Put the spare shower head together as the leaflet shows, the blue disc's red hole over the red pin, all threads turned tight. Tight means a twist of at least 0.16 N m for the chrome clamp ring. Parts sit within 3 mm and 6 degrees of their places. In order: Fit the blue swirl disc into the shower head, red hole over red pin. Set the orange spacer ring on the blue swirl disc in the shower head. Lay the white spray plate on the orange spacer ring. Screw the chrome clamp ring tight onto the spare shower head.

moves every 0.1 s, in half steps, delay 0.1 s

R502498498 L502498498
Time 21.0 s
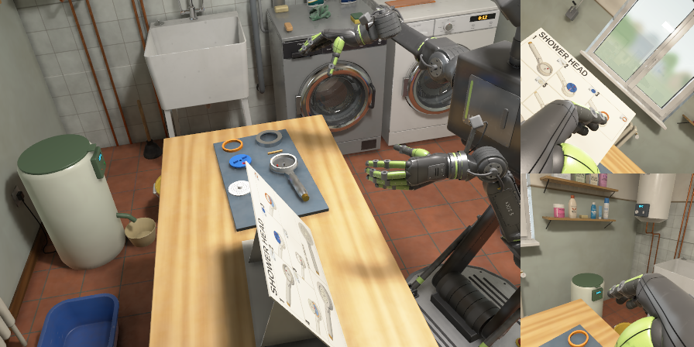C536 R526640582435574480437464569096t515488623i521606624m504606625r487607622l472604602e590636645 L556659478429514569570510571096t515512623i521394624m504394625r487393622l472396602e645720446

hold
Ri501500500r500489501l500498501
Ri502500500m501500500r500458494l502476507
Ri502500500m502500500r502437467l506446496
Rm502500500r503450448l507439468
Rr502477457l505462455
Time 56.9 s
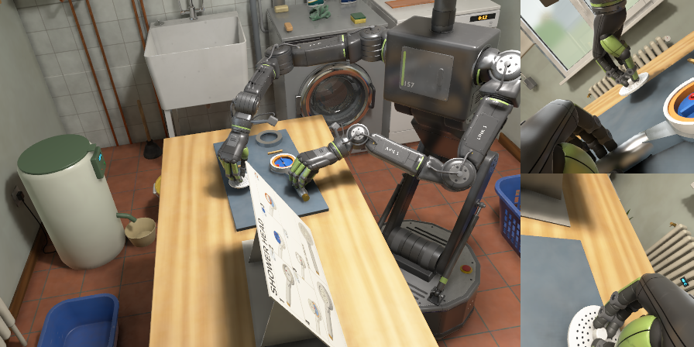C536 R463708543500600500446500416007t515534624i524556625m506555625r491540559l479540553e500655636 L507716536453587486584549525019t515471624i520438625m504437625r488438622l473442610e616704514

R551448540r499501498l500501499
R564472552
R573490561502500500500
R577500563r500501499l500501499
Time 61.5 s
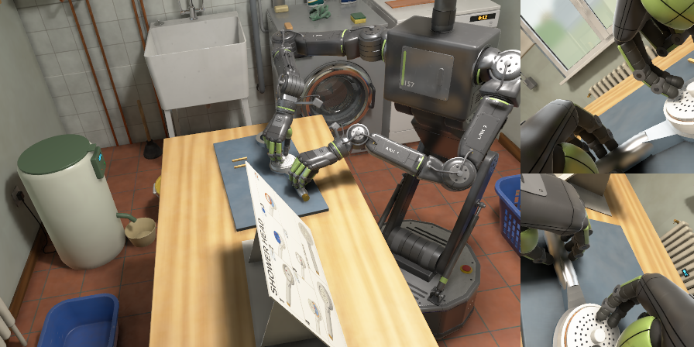C536 R495711565498600502446500416038t515521625i524573625m506574625r490541564l478540557e507654661 L507716536453587486584549525019t515471624i522438626m504437625r487438622l473442610e616704514

R501470514t500472500i500528500m500530500r500500502l500500502
R498464524500498500500t500479499
R495468536500492500500
R491478547500486500500i500503499
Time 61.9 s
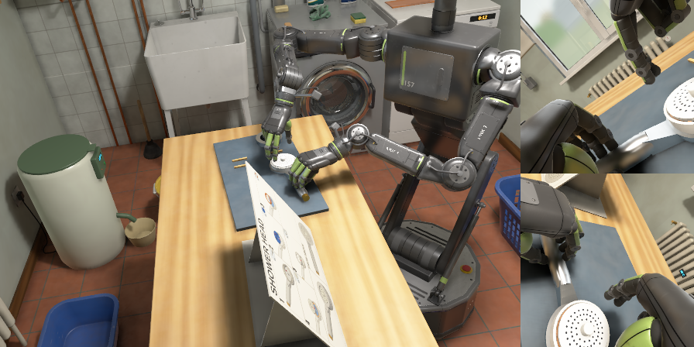C536 R495705569498600501447500415095t515492624i524601625m506602625r490541566l478540559e508652664 L507716536453587486584549525019t515471624i522438626m504437625r488438622l473442610e616704514

R492490551500480500500
R491498549500476498500
R489504549500474498500
R489504549498474498500
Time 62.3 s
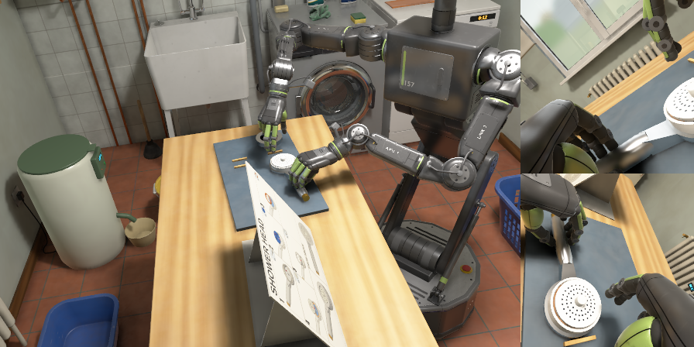C536 R492704581498600501463501407096t515490624i524603625m506603625r490541566l478540559e516649677 L507716536453587486583549525019t515471624i522438626m504437625r488438622l473442610e616704514

R492502551498474498500
R492502551500474500500
R489504549500474500500
R491504549500472498500
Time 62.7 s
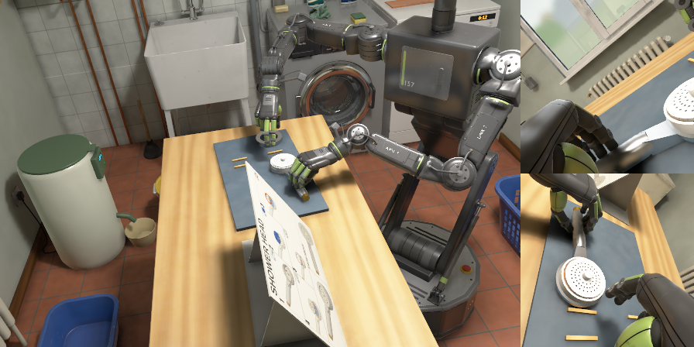C536 R489705592499600500481500402096t515490624i524603625m506603625r490541566l478540559e522648684 L507716536453587486583549525019t515471624i522438626m504437625r488438622l473442610e616704514

R491502549500472498500
R489502549500474500500
R489506549500478500500
R491508547498482500500e515504517
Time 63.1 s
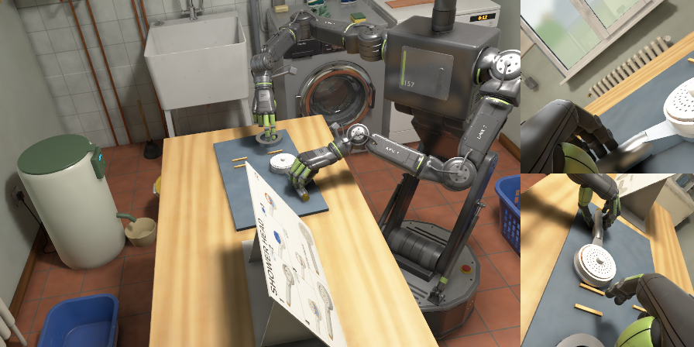C536 R486706602500600500497500400096t515490624i524603625m506603625r490541566l478540559e525647687 L507716536453587486583549525019t515471624i522438626m504437625r488438622l473442610e616704514

R493508539
R496506526500496500500
R501504512
hold
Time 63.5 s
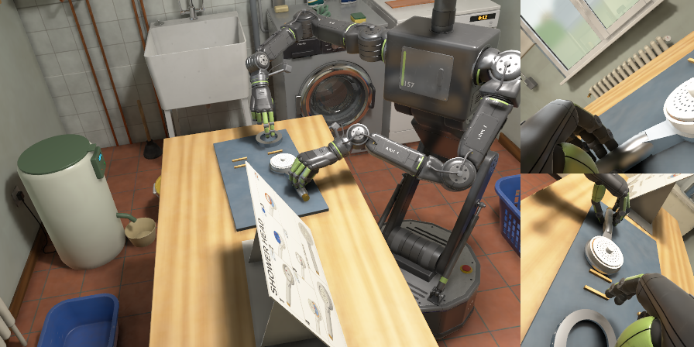C536 R485708609500600500504500400096t515490624i524603625m506603625r490541566l478540559e528647690 L507716536453587486583549525019t515471624i522438626m504437625r488438622l473442610e616704514

hold
hold
R500506500t500497499i500502500m500503500
R498516498 Lr500503499
R496526498
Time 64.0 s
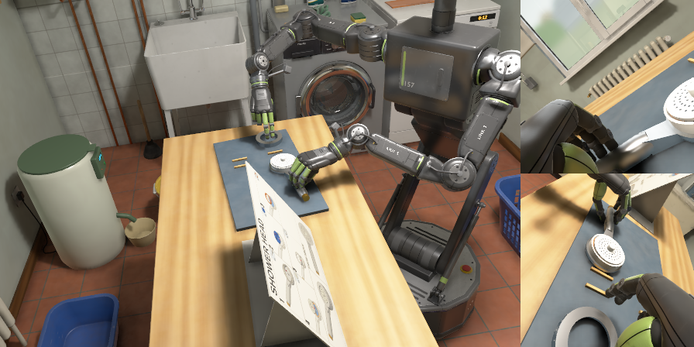C536 R484710609500600500504500400096t515488623i524606624m506606625r490541566l478540559e528647689 L507716536453587486583549525019t515471624i522438626m504437625r488438622l473442610e616704514

R498532498
R500530498
R500524498t500510502i499495501m500495500
R500514500
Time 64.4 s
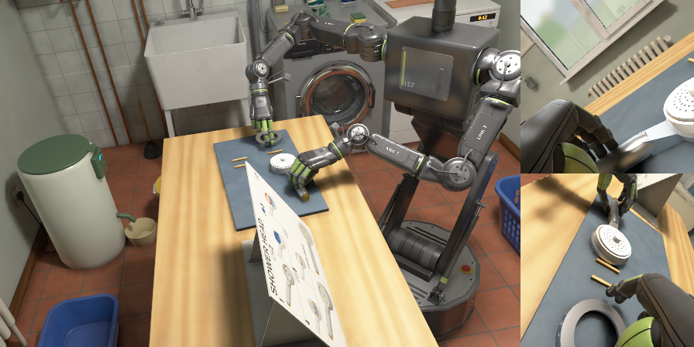C536 R484717609500600500504500400096t515488623i524605625m506606625r490541566l478540559e526647688 L507716536453587486584549525019t515471624i522438626m504437625r487439622l473442610e616704514

R502508500t500508501i500494500m500495500
Rt500501500i500497500m500495500
Rt500499500i500500501m500495500
Rt500502500i500498500m500499500
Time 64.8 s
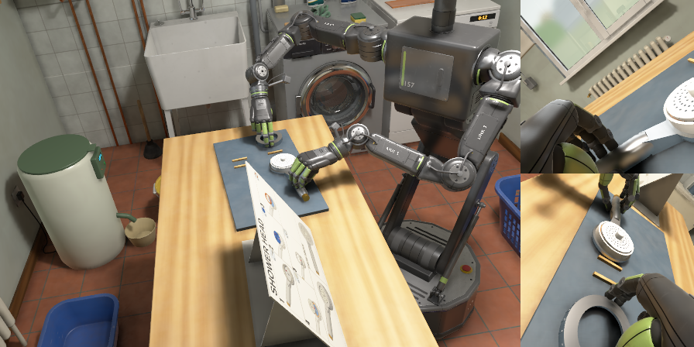C536 R484718609500600500504500400092t515493624i524601625m506599625r490541566l478540559e526648688 L507716536453587486584549525019t515471624i522438626m504437625r487439622l473442610e616704514

Rt500509501i500495500m500499500r500500499
Rt500513502i500493501m500497501r500500497l501500498
Rt501515502i500493501m500495500
Rm500494501r500500497l501501497
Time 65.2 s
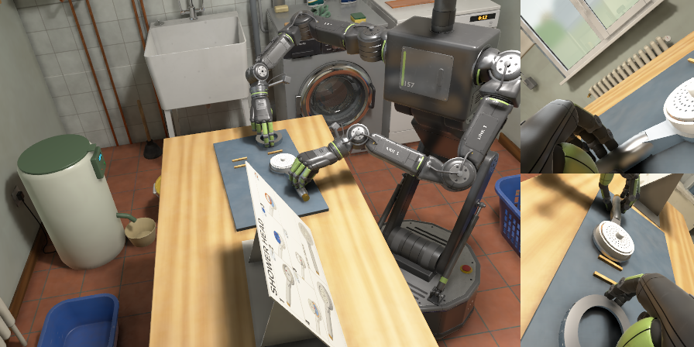C536 R484718609500600500504500400089t515496624i524600625m506600625r490541564l479540558e526648688 L507716536453587486584549525019t515471624i522438626m504437625r487439622l473442610e616704514

Ri499491501m500493500r500500497
Rl500500498
R502490500r500500497l500500498
R504480498
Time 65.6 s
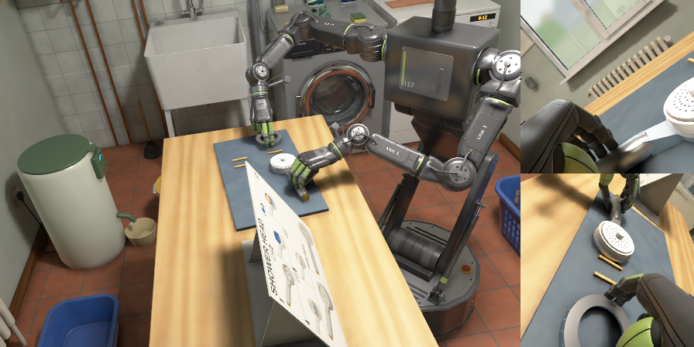C536 R484718609500600500504500400088t515496624i524599625m506599625r490541561l479540555e526647688 L507716536453587486584549525019t515471624i522438626m504437625r487439622l473442610e616704514

R505458490500496500500m500495500r500500497l500501498
R506440477500490500500
R511434459500484500500
R516440439500478500500t500513502r499501498l500501498
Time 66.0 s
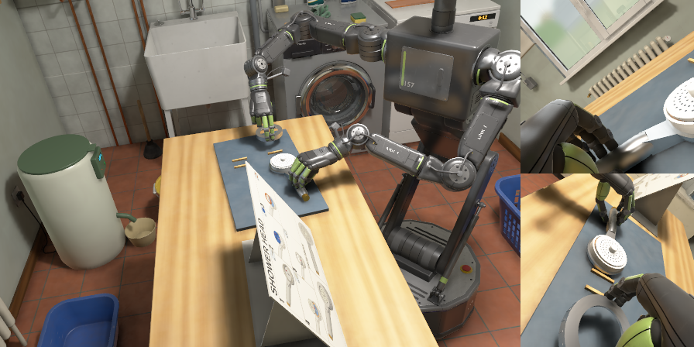C536 R485707604500600500511500401088t515496624i524599625m506599625r491540558l479541553e524648686 L507716536453587486584549525019t515471624i522438626m504437625r487439622l473442610e616704514

R518460418500472502500
R519480404502468502500
R523494398502466500500i499493501r500502499
R523498396500466500500e441508410
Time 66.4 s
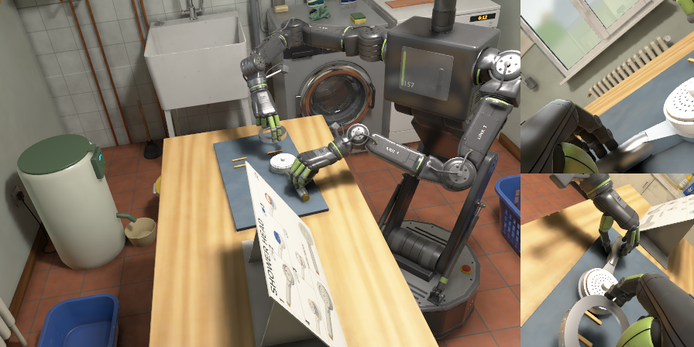C536 R488702587500600501530501405088t515495624i524599625m506599625r490541557l478542551e516650677 L507716536453587486584549525019t515471624i522438626m504437625r487439622l473442610e616704514

R523500398498466500500e449504405
R521498406498468500500
R517500431500476500500
R511500455500486502500
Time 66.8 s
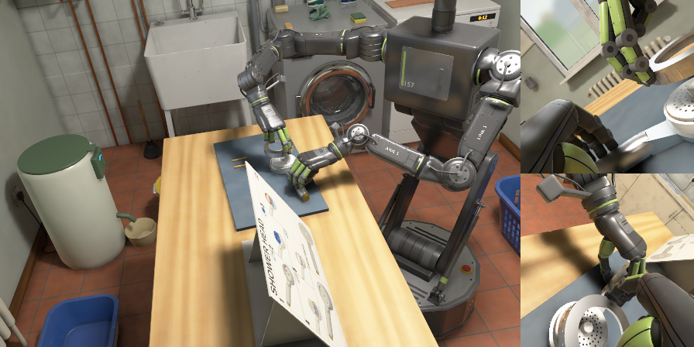C536 R493703565500600500554500416088t515495625i524599625m506599625r490543556l478542551e503652653 L507716536453587486584549525019t515471624i522438626m504437625r487439622l473442610e616704514

R507498479
hold
R502498502498500500500
hold
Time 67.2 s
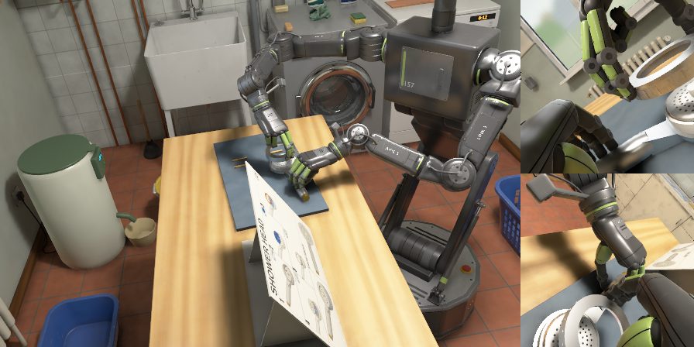C536 R493703562500600500555500417088t515495625i524599625m506599625r490543556l478542551e503652650 L507716536453587486584549525019t515471624i522438626m504437625r487439622l473442610e616704514

R502498500
hold
R504504504500500502500
R507510508
R509520513498500504500
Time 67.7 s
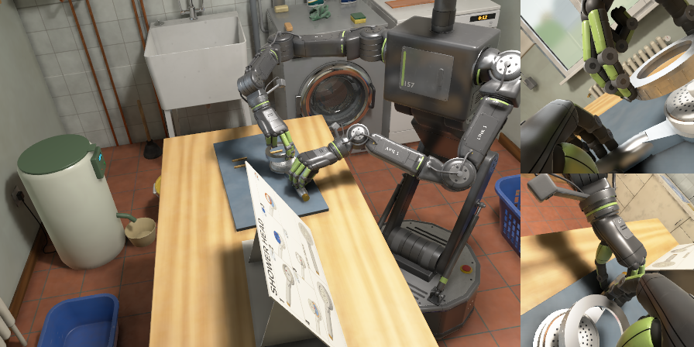C536 R493704563499600500556500417088t515495625i524599625m506599625r490543556l478542551e503652651 L507716536453587486584549525019t515471624i522438626m504437625r487439622l473442610e616704514

R511528515
R511526511498500502500
R506520504
R504518500
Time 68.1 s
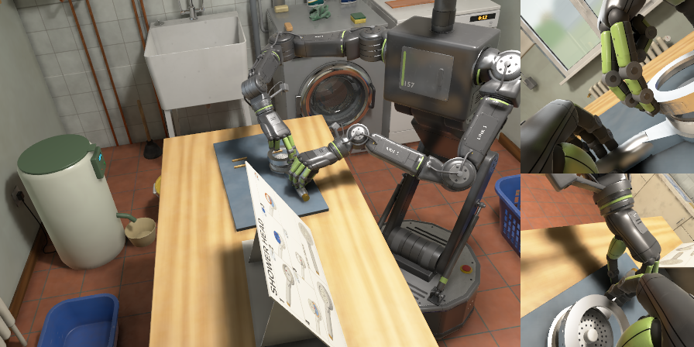C536 R495709565497600499556500417088t515495625i524599625m506599625r490543556l478542551e504654654 L507716536453587486584549525019t515471624i522438626m504437625r487439622l473442610e616704514

R502514500
R502512500t499513501i499492501m501495500
R502510500
R502506500
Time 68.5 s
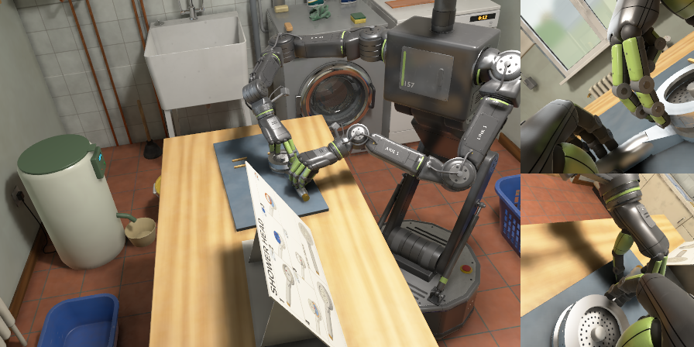C536 R495713565497600498556500417088t515495624i524599625m506599625r490543556l478542551e504655654 L507716536453587486584549525019t515471624i522438626m504437625r487439622l473442610e616704514

R502504500
hold
hold
R502504500500514502500
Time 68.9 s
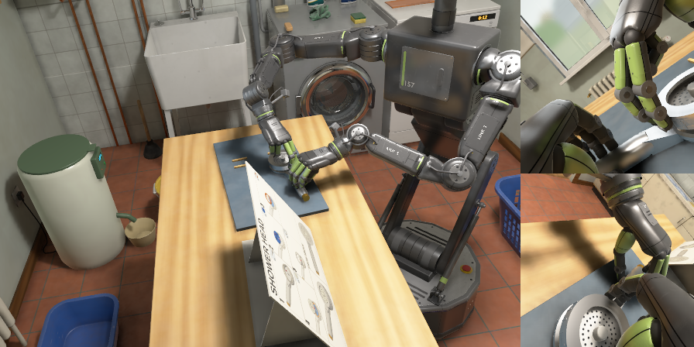C536 R495714565497600498556500417088t514495624i524598625m507599625r490543556l478542551e504655654 L507716536453587486584549525019t515471624i522438626m504437625r487439622l473442610e616704514

R502504500500530502500
R502504502502552500500t502513502i499492502m500495501
R500504502502572500500
R502502502500578500500
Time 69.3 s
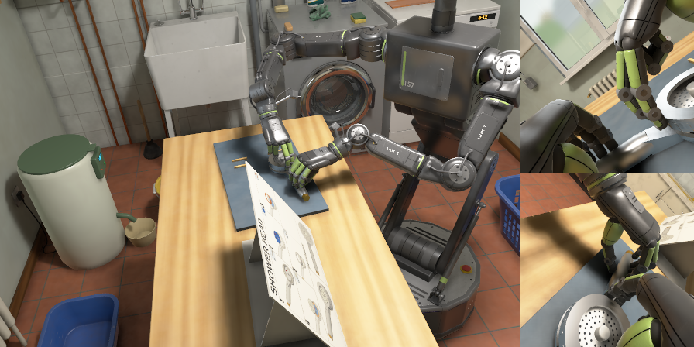C536 R495714565496600500523501403089t515495624i524599625m507599625r490543556l478542551e506654660 L507716536453587486584549525019t515471624i522438626m504437625r487439622l473442610e616704514

R502502502500574500500
R502502502502572500500
R502504502502576500500
R502504502502580502500
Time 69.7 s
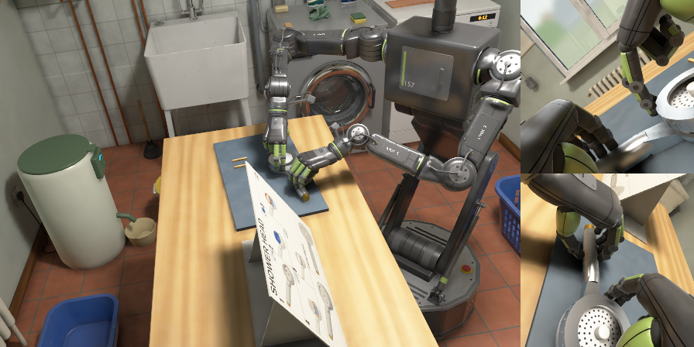C536 R495714565497600501477500403088t515495624i524599625m507599625r490543556l478542551e508653663 L507716536453587486583549525019t515471624i522438626m504437625r487439622l473442610e616704514

R502504502502584502500
R502504502502592500500
R502502502502600500500e475514432
R502502502502602502500
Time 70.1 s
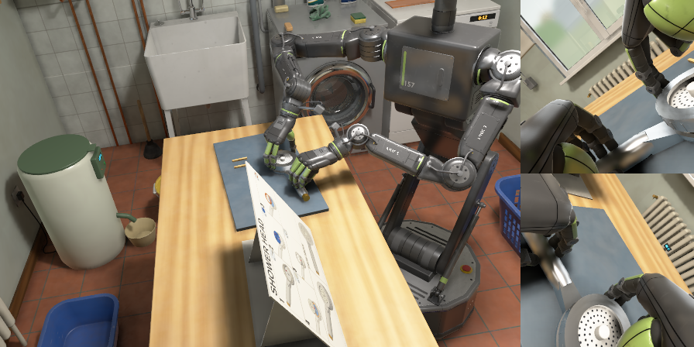C536 R496714566498600502423500436089t515495624i524599625m507599625r490543556l478542551e506656658 L507716536453587486583549525019t515471624i522438626m504437625r487439622l473442610e616704514

R502502502502600502500
R502502502502600500500
R504500502502600500500e489512405
R504500502502600500500e493486402
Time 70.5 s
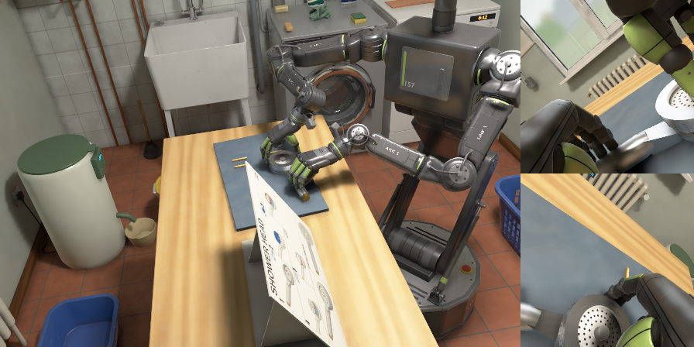C536 R496714565501600502401500513088t515495624i524598625m507598625r490543556l478542551e501660635 L507716536453587486584549525019t515471624i522438626m504437625r487439622l473442610e616704514

R504500500502600500500e495460408
R504500500502600500500e498450422
R504498502502590500500e503454434
R502498502502564500500e503466460
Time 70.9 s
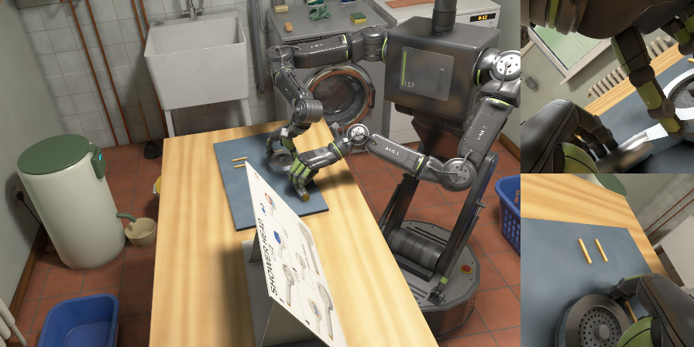C536 R496714565502600502433500574088t515495624i524598625m507598625r490543556l478542551e500651618 L507716536453587486584549525019t515471624i522438626m504437625r487439622l473442610e616704514

R502498500500538500500
Re499492490
R502498502500504498500t503513502i498492501m500496500 Lt503476491i499518493
hold
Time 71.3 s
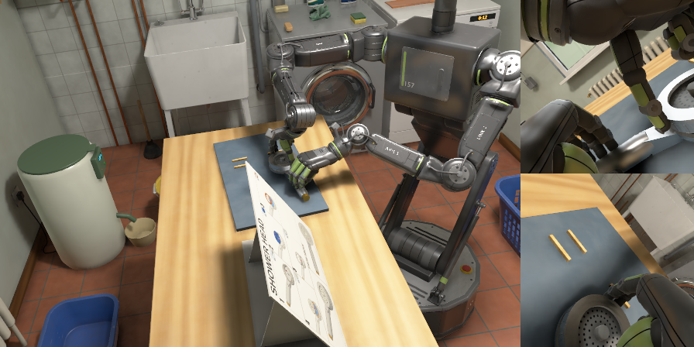C536 R496714565503600502447500585088t515495624i524598625m507598625r490543556l478542551e501649615 L507716536453587486584549525019t515471624i522438626m504438625r487439622l473442610e616704514

hold
Rt500507501i500496501m500498500
R502496500500498502500t499501500i501500500m501500500e500490498 Le500500500
R502494500498490504500t499498500i500502500m500502500e500488500
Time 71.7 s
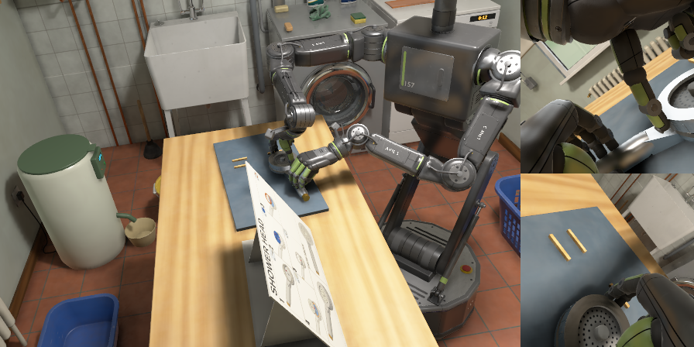C536 R496714565503600502447500585089t516494624i524598625m506598625r490543556l478542551e501648615 L507716536453587486584549525019t516472624i522438626m504438625r487439622l473442610e616704514

R504490502496480506500t499497500i500504500m500504500
R504490502496464504500t500494499i500504500m500507500r500499502l500499501
R502496502498444502500t500495499i500505499r500497503l501498503
R500498502500422500500t500497499r500498506l501497504e497482544
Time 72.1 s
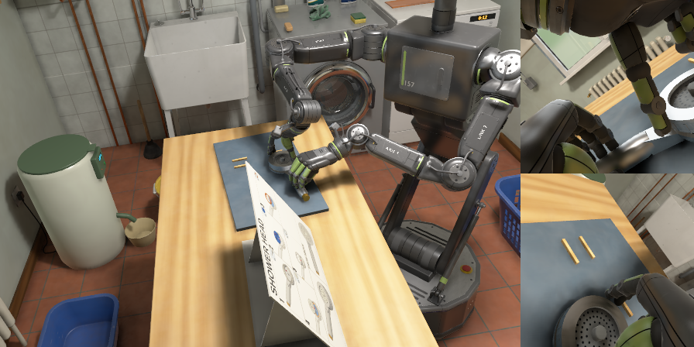C536 R496713565500600500426500567096t515488623i524604625m506605625r490541558l478541552e500646620 L507716536453587486584549525019t516472624i522438625m504438625r487439622l473442610e616704514

R500498502500408500500r500499504l501499505
R502496502500400500500t500501500r500500503
R502498500500398500500t500501500r500500502l500499502e505490592
R500498500500398500500r500500502l500500502
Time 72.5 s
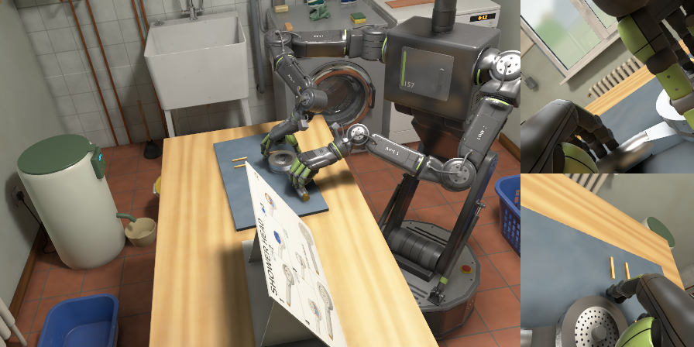C536 R496713566500600500400500501096t515488623i524605624m506606625r490540562l479539557e500642636 L507716536453587486584549525019t516472624i522438625m504438625r487439622l473442610e616704514

R500498500500400500500r500500502l500500502
R500498500500400500500r500500502
R500498498500400498500r500500502e526502586
R500498498500410498500
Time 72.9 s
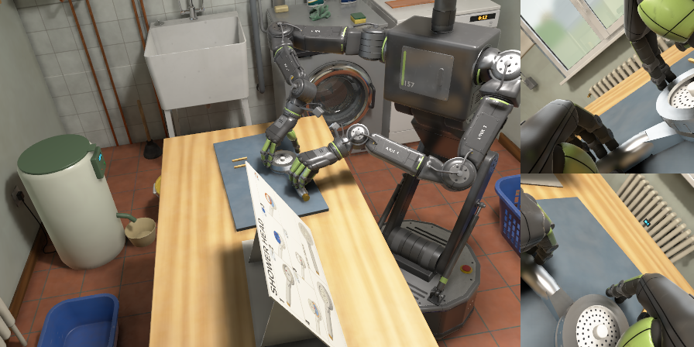C536 R496713566500600501421500439096t515488623i524605624m506606625r490540565l478539559e503644652 L507716536453587486584549525019t516472624i522438625m504438625r487439622l473442610e616704514

R500498498498420498500l500500501
R500498498498426498500
R500496498498432500500
R502496498500436500500
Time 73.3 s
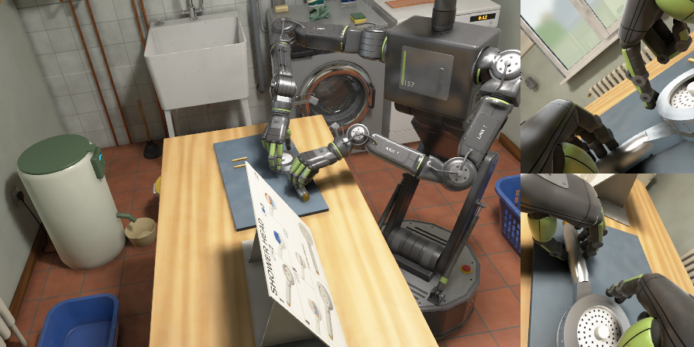C536 R495713566500600501473501404096t515488623i524605624m506606625r490540566l478539560e507644662 L507716536453587486584549525019t516472624i522438625m504438625r487439622l473442610e616704514

R502498500500436500500
R502498498498432500500e493514486
R502496498498428500500e488528479
R504494498498426500500e486532471
